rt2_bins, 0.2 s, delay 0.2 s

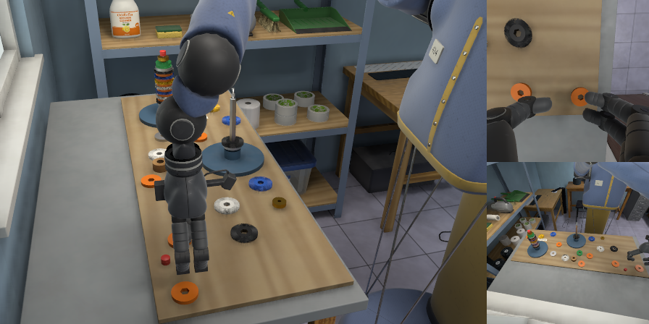R 736 303 83, -1 0 -100, -7 100 0, 51, tips 0 -37 161, 15 36 163, -15 36 163. Base. Camera 731 974 668, -11 -85 -51, -99 12 2

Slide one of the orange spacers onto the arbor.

0 128 131 115 128 128 127 170 128 128 128 128 128 128 128 128 128 128 128 128
